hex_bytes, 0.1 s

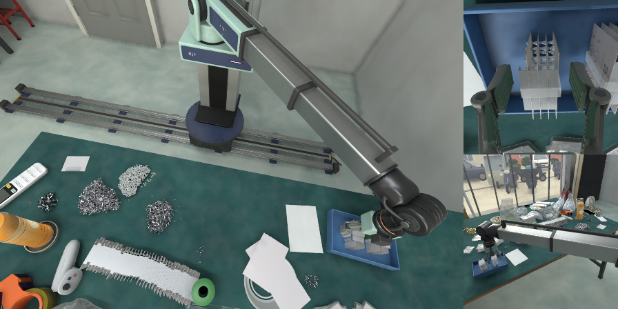R 425 644 113, 0 100 0, 97 0 -25, 60. Base. Camera 693, 6 86 50, 100 -7 0

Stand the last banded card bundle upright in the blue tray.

80080070E80080080060A800800800
